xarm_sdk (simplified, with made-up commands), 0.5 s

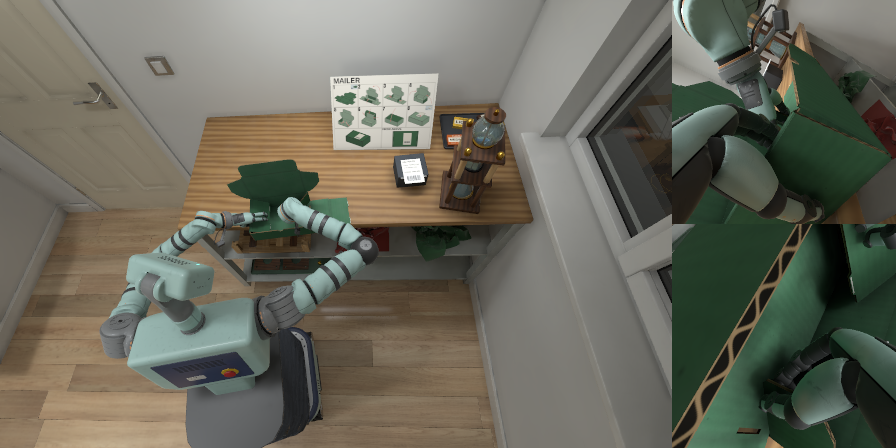R 543 -302 863, 35 -54 -76, 56 77 -29, 0, tips 15 30 104, 17 40 101, 4 41 101. L 501 -131 892, 30 -32 -90, -3 94 -34, 60, tips 13 -6 105, 18 -77 106, 3 -80 105. Base. Camera -166 -419 2001, 47 -1 -88, -16 -98 -8
right.set_servo_cartesian([542.8, -302.1, 863.0, -159.2, 35.1, 156.1])
right.set_gripper_position(0)
right.move_thumb(15.0, 30.4, 104.0)
right.move_index(17.1, 40.4, 101.1)
right.move_middle(3.8, 40.8, 101.2)
left.set_servo_cartesian([501.1, -131.4, 892.2, -159.2, 15.8, -172.5])
left.set_gripper_position(631)
left.move_thumb(12.8, -5.7, 105.5)
left.move_index(17.8, -76.7, 105.7)
left.move_middle(3.4, -79.6, 105.0)
base.move(0.0, 0.0, 0.0)

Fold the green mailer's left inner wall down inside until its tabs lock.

right.set_servo_cartesian([541.0, -303.4, 852.5, -158.9, 34.3, 156.4])
right.move_thumb(16.0, 55.6, 92.0)
right.move_index(16.5, 33.4, 98.4)
right.move_middle(3.8, 40.6, 101.0)
left.set_servo_cartesian([517.5, -129.6, 884.1, -164.6, 20.0, -178.0])
left.set_gripper_position(562)
left.move_thumb(12.8, -8.9, 104.4)
left.move_index(17.8, -71.5, 105.6)
left.move_middle(3.4, -76.4, 105.0)
base.move(-0.1, 0.1, 0.0)
